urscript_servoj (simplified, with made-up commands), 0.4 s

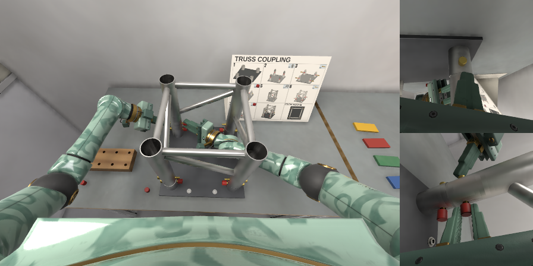R joints 38 17 -74 68 31 19 97, 518 58 91, 58 81 -10, 17 0 99, 17. L joints 31 23 -22 75 98 -86 115, 522 157 91, 18 -71 -68, 96 -2 27, 0. Torso joints 392. Base. Head 0 57. Camera 118 1 635, 54 0 -84, 0 -100 0
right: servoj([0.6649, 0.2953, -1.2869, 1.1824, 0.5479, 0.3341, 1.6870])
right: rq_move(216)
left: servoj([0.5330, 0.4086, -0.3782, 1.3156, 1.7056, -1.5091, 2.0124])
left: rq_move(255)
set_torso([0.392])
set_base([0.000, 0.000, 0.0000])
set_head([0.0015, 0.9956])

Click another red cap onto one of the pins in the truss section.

right: servoj([0.6743, 0.2610, -1.2904, 1.1456, 0.5480, 0.3329, 1.6875])
right: rq_move(255)
left: servoj([0.5359, 0.3907, -0.3860, 1.3050, 1.6975, -1.4983, 2.0074])
left: rq_move(254)
set_base([0.000, 0.000, 0.0002])
